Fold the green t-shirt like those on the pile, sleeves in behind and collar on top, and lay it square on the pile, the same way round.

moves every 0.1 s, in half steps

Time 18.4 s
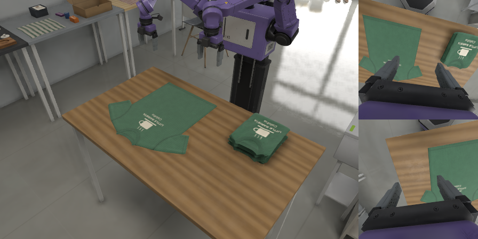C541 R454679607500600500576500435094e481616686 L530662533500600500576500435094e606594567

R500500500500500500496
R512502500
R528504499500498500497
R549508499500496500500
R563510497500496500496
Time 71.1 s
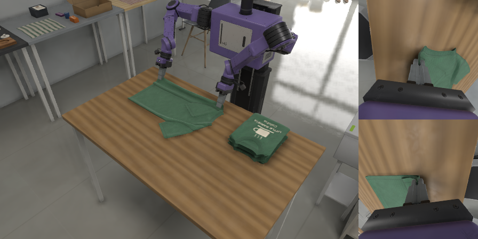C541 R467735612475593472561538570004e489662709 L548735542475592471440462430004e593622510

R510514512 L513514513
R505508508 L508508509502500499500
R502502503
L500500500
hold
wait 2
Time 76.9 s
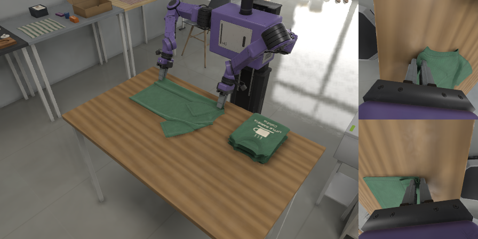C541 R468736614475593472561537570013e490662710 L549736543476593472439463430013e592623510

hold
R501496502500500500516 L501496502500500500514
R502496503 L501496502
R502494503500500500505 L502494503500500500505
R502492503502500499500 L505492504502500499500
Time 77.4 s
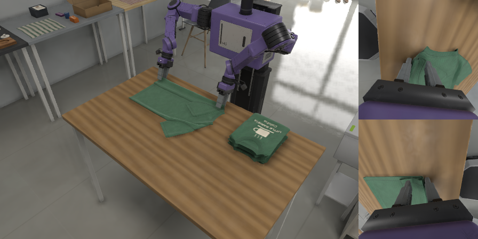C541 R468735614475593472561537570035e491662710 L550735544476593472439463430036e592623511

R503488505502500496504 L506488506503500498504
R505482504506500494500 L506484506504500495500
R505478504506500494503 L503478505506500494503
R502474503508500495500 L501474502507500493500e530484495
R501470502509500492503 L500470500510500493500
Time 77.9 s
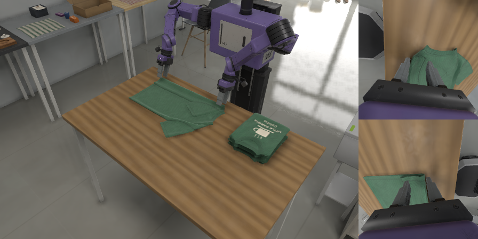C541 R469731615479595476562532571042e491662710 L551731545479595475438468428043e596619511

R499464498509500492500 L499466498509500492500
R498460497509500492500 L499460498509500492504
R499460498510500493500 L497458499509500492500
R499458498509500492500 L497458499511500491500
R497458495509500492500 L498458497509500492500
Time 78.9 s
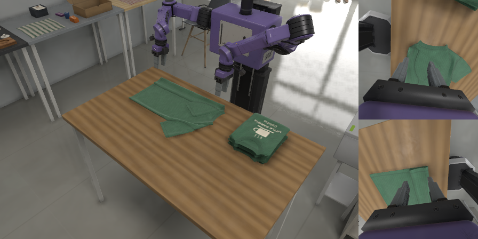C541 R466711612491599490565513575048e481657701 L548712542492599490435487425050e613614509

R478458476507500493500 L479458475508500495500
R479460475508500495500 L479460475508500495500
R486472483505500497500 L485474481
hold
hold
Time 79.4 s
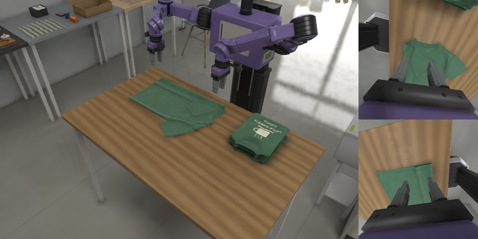C541 R463704608495600495565507575048e475654694 L544704537495600495435493425050e616614508

hold
R500500500 L501500502
L500500500 B500500495
B500500481
R499500503 B500500463
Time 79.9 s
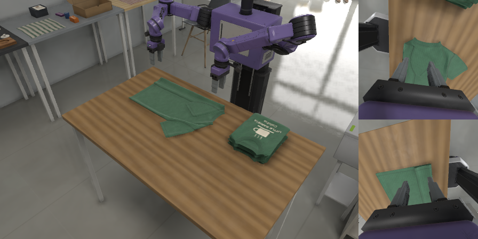C541 R463704609495600495566507575048e477653696 L543704538495600495434493425050e613614508

B500500449
L498498504 B500500445
B500500451
B500500466
B500500485
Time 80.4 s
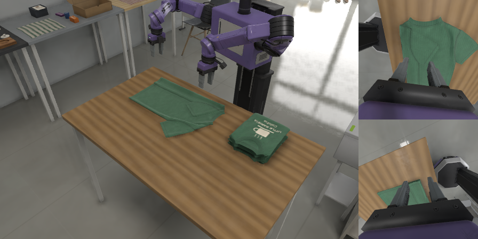C541 R462704634494600496579507561048e492654715 L528704549494600495421493439050e593614506

R501500494 L502500496
hold
hold
hold
L501500502
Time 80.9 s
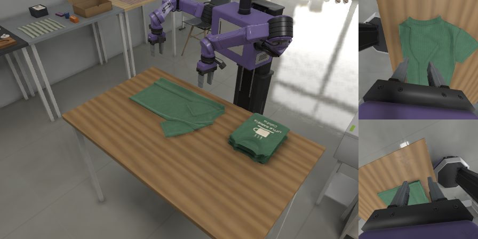C541 R462704634494600496579507561048e492653716 L528704548494600496421493439050e593614506

hold
hold
hold
hold
R494500487 L491500489
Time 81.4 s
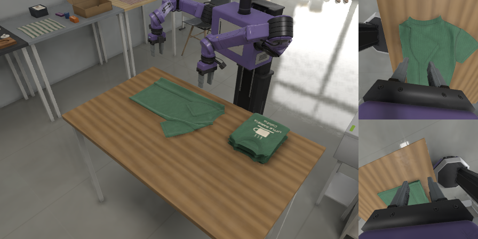C541 R462704633494600496579507561048e492653715 L528704548494600496421493439050e593614506

R487500473502498499500 L480500477500498500497
R481502460502496499500 L468502466502496499500
R478504452502496499497 L462504460502494499500
R474504445502496499500 L459504455502494499500
R472506442501494497500 L457504452502494499500e483522492
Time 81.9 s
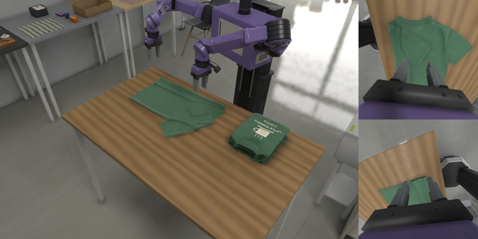C541 R457705623496600497577505563048e484650707 L520705540496600497423494436047e591616505

R470508439501494497500 L453508449502494499500e478524493
R469512434500494500500 L451510446501494497497e475524495
R467514431500494500500 L447514444501494497500
R466516429502492499500 L447514444502492499500
R464518430501492497500 L449518443502492499500
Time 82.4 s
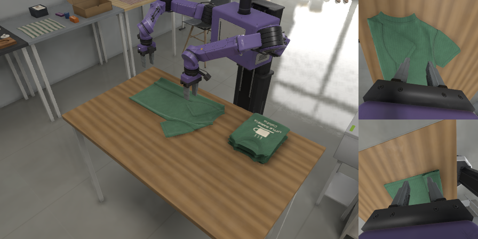C541 R449708607498600499574502568045e475646690 L508708527498600498427497432044e584622504

R466522429501492497496e474506419 L449520443502492499500
R467524431502494499500e479512423 L450522442502492499500
R467526431502494499500 L450522444502492499497
R466528434500494500500 L454524447502492499500e464536504
R468530435500494500500 L456528450500494500500e464542504
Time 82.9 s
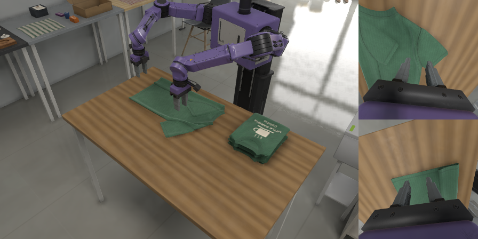C541 R441714590500600500570500572041e470648670 L496713513500600500431500427041e576629505

R468534440500494500500 L460532452500496500500
R471540445500494500497 L461538454500496500500
R473544451498496501500 L464546459
R475546454498496501500 L467550464498496501500
R477546460 L472550468498496501497
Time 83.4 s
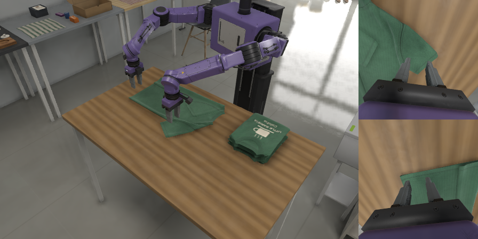C541 R435723579501600500567499574038e470654654 L488722504501600500433501426041e567640507

R479544464499496503500 L476548470
R482538469 L479544475
R486532475498498501497 L484536482
R491520487 L491520489
hold
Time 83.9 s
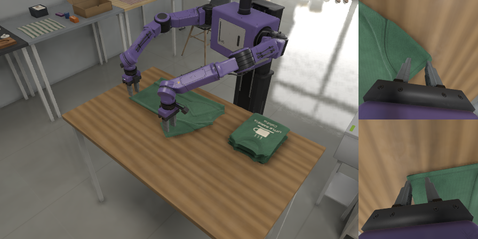C541 R432732572501600500565500576035e472659643 L483732499500600500434500425038e561648510

R500500500 L500500500
hold
hold
hold
hold
hold
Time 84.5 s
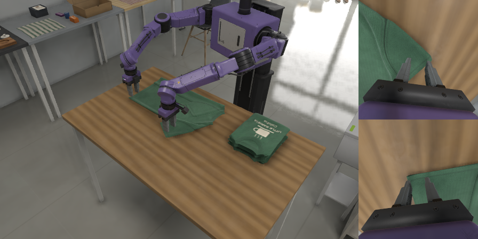C541 R432732572500600500566500576035e472659643 L483732499500600500434500425038e561648510

R499508498 L502508499
R495520496 L501520497
R494526494 L502526496
R497524495 L501524497
R498518497 L501518497
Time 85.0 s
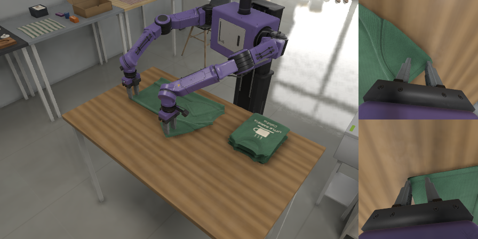C541 R431736571500600500566500576035e473661641 L484736498500600500434500425038e561651510

R499514498 L502514499
R500512500e501512494 L503510501
R500510500e501512497 L500510500
R500506500e500510500
R500504500 L500506500
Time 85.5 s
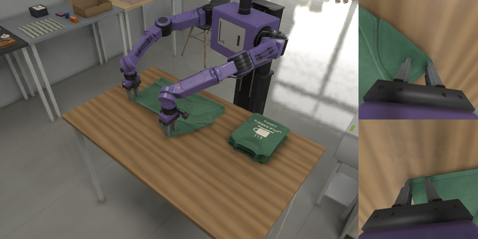C541 R431738571500600500566500576035e474664640 L484738498500600500434500425038e560652511

R500504500 L500504500
R500504500500500500497 L500504500500498500496
hold
R501504502500500500497 L501504502500500500495
R504504502
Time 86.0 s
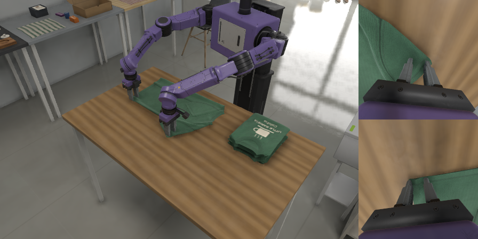C541 R431738571500600500565500576030e474664640 L484738498500600500435500424030e561652510

R504504502500500500496 L501504502500500500496
R502504503
R502504503502500499496 L502504503502500499496
R503504505
R502504503500500500496 L502504503500500500496
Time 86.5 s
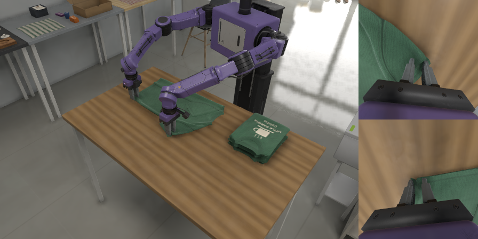C541 R432738571500600500565500576022e473663641 L484738498500600500435500424023e561652510

R502504503
R502504503500500500497 L504504502500500500496
R503504505
R502504503502500499496 L503504501501500497497
R502504503 L501504502
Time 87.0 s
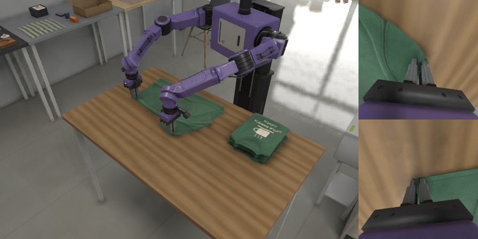C541 R432738572500600500566500576011e473663643 L485738499500600500435499424012e561651510

R502504503500500500497 L501504502500500500497
R503504505 L502504503500500500500
R503504505500500500497 L504504502500500500497
R503504505
R502504503502500499503 L503504501502500499503
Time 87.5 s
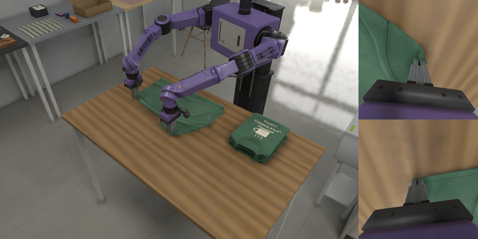C541 R433738573500600500566501576003e472663644 L485738499499600500435499424004e562651510

Le504510495
hold
L500504500
L500504500499500498495
hold
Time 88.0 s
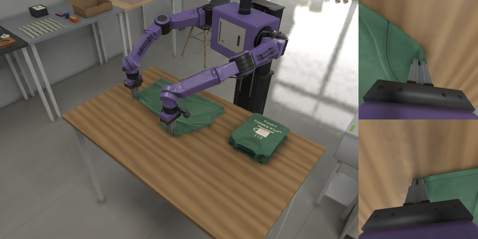C541 R433738573500600500566500575004e472662644 L485738499500600500435500424003e562652509

hold
hold
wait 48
R499502503 L501494502
R499498503 L501484502
R501496502 L501476502
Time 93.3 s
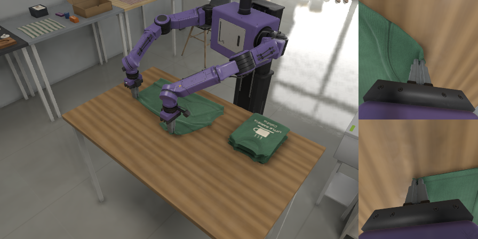C541 R433738573500600500566500576004e472662644 L485737499500600500435500424003e562651509

R501492502 L504470502
R502490503498500501495 L506466506
R502488503 L507466507498500501500
R504488502498500501500 L509464511
R502488503498500501500 L510464512498500501500
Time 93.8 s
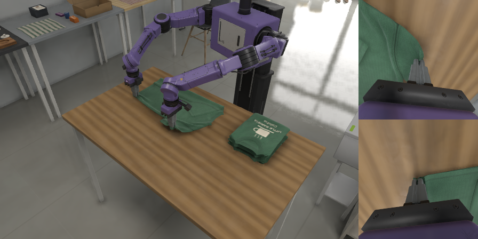C541 R433736574499600499566501576003e472661646 L486729501500600499435499424003e565645508

R503488505497500502500 L514462515498500504500
R506488506495500503500 L516462518496500505500
R507488507493500504500 L520460523496500505500
R508488509493500504500 L522462526495500503500
R507488510494500506500 L526464529493500504500e531462492
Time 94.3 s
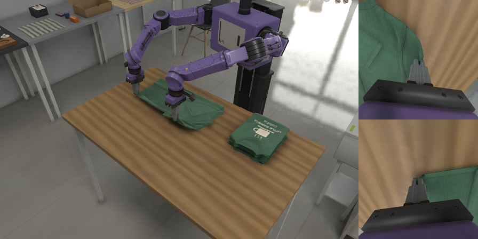C541 R435733575496600495565506575003e470658652 L491720506496600495435494424003e571635506

R508490509493500507500 L528468532492500505500e533462493
R509490511493500507500 L531470537493500507500
R510490512492500505500 L535472539493500507500
R510492512490500507500 L536476541493500507500
R511494514491500508500 L537482543492500505500
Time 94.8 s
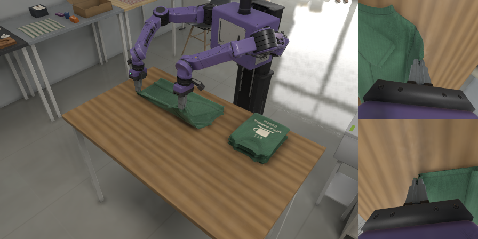C541 R437731578490599488565515574003e470656660 L499713515490599489436485425003e579625505

R511496514491500508500e500502540 L538486544490500507500e525466505
R511496514491500508500 L539490546490500507500
R511498514491500508500 L539496546491500508500
R513498513491500508500 L539500546491500508500
R513500513491500508500 L539506546491500508500
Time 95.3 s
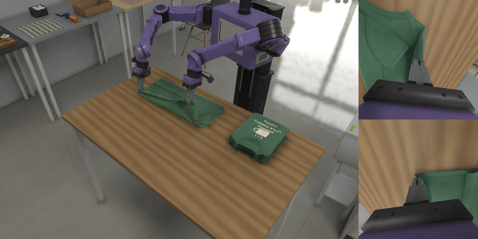C541 R440730581483597481563525573003e470656670 L508712526483597481437474427003e584617507

R511502514488500508500 L538510544490500507500e504476517
R510502512488500508500 L537516543490500507500
R510504512491500508500 L535518539491500508500
R509506511491500508500 L531522537491500508500
R509506511491500508500 L530526535491500508500
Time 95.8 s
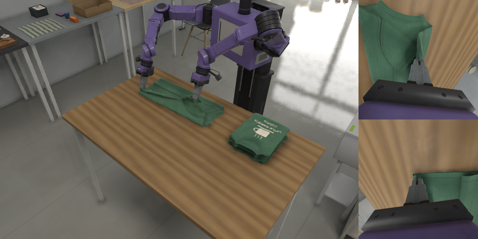C541 R442731584477593473561536570003e471657678 L516716536477593473439464429003e583612512

R509508511491500508500 L528530532491500508500
R508508509491500508500 L526530529493502507500e471498521
R505508508493500507500 L521532525492500505500e467506519
R505508504492500505500 L519534521492500505500e463510519
R505508504492500505500 L515534519493500507500
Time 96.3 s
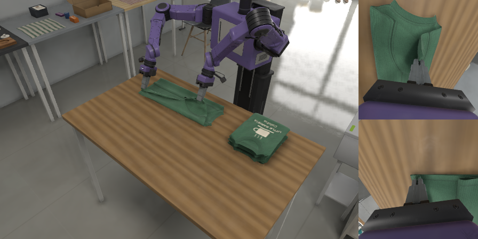C541 R444733586472590467559544568003e472658683 L522724542472590466441456432003e575611518

R505508504493498504500 L513534516494500506500
R503508505494500506500 L510532512494500506500
R502508503496500505500 L508532509
R503508501496500505500 L507530507495500503500
R501506502 L505528504497500502500
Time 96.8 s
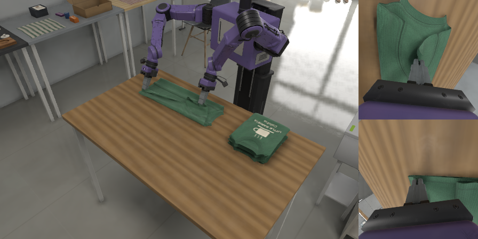C541 R445735587468587463557549566003e473659686 L524731545468587463443451434003e567615522

R501506502497500502500 L504524502497500502500
R501506502 L501522502
L501514502
hold
hold
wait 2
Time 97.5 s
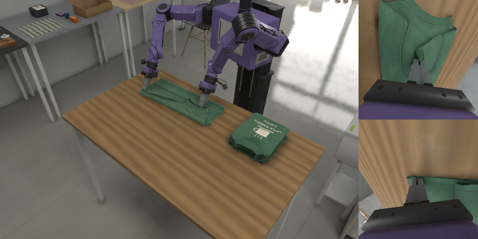C541 R445736587468587462557550565003e473660686 L524735545468587462443450434003e563618524

hold
R499500498
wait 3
R503502505502500499500 L499500498502500499500
R508502509503500498500 L499500498503500498500
R509502511507500496500 L499500498505500497500
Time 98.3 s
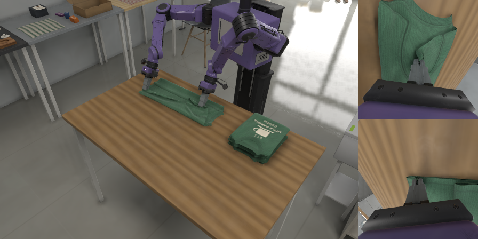C541 R445736588468587463557549566003e473660687 L524735545468587463443451434003e564618523

R508502509507500493510 L500500500506500494510
R507500507509500492505 L502500499509500492505
R507500507511500491503 L503498501512500490507
R506498506514500489500 L504498502514500489500
R505498504516500487510e494500480 L504498507516500487511
